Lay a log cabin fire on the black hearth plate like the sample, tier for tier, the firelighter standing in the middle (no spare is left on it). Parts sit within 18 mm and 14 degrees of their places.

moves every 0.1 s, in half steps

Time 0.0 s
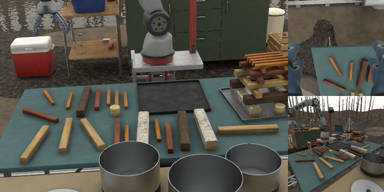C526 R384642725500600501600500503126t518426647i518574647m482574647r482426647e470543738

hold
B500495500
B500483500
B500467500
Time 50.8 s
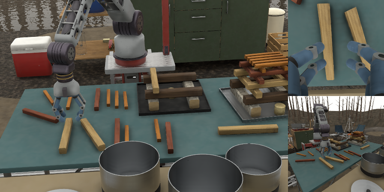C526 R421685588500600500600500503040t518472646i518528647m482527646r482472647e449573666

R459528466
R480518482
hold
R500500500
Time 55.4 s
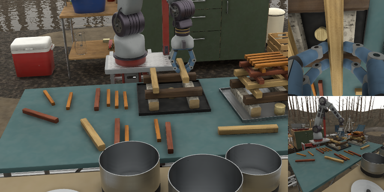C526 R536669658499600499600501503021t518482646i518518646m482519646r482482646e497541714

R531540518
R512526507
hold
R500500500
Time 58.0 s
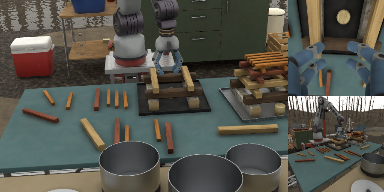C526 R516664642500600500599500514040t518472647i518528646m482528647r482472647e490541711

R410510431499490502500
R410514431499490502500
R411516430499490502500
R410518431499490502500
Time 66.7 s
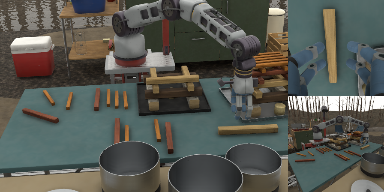C526 R582686583499600501500499600039t518472646i518528646m482528646r482472646e531605660

R518518480
hold
hold
hold
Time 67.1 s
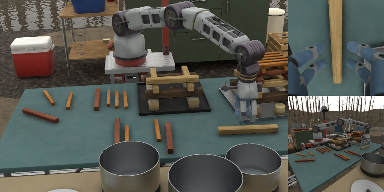C526 R584688580500600500500500600039t518472646i518528646m482528646r482472646e532612658

R497526501500502500500
R496548503
R496552503
R499536502t500501500i500499500m500499500r500501500
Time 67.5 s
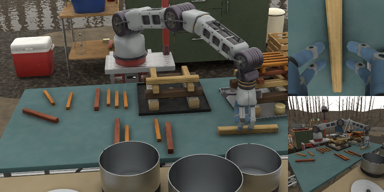C526 R584696581500600500501500600039t518472646i518528646m482528646r482472646e533614657

R500526500t500504500i500496500m500495500r500505500
R500514500t500508500i500492500m500492500r500508500
hold
Rt500503500i500494499m500494499r500506499
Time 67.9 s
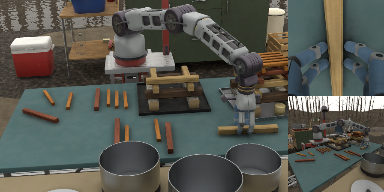C526 R584699581500600500501500600027t518479646i518522646m482521646r482479646e533615657

Ri500500501m500499500r500501500
Rt500503500i500498500r500503500
Rt500503499i500496499m500495499r500504499
Rt500508497i500488496m500487496r500512496
R500494500t500512495i500481492m500480492r500518492
R499462502r500519493
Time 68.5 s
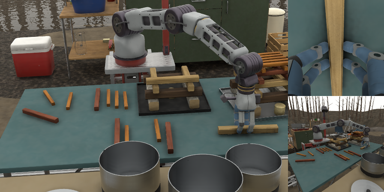C526 R584699581500600500501500600021t518482646i518519646m482519646r482481646e533615657

R497424505
R487400520i500483494
R475402536r500518493
R462410556500498500500
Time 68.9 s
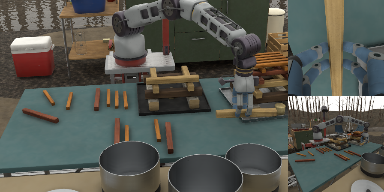C526 R581681585500600500501500600021t518482646i518518646m482518646r482482646e530599662

R452428569
R444440579
R442454584
R439464589
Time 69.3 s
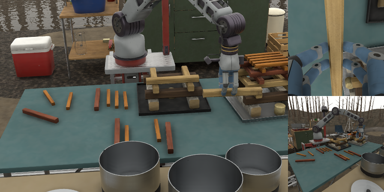C526 R570667601500600499500501600021t518482646i518518646m482518646r482482646e521572675

R438470591502498501500
R437478593
R436484595
R436488595
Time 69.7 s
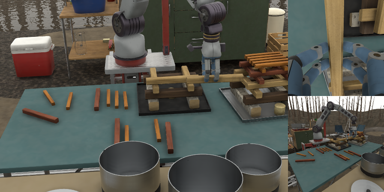C526 R556662621500600499499501600021t518482646i518518646m482518646r482482646e510555691

R436490595502498501500
R436496595
R437498593
R437502593
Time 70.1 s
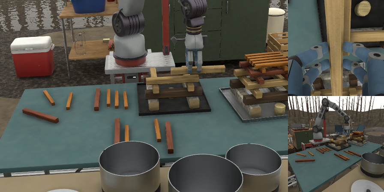C526 R542661641500600500498500600021t518482646i518518646m482518646r482482646e500544706

R434504594500498500500
R434508594
R437510593
R440516590
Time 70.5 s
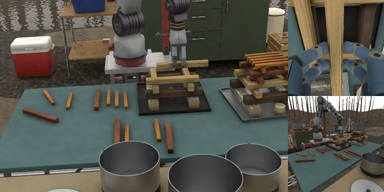C526 R528663661500600499498501600021t518482646i518518646m482518646r482482646e490538722

R443520585502498501500
R454524566
R467524546
R485514523
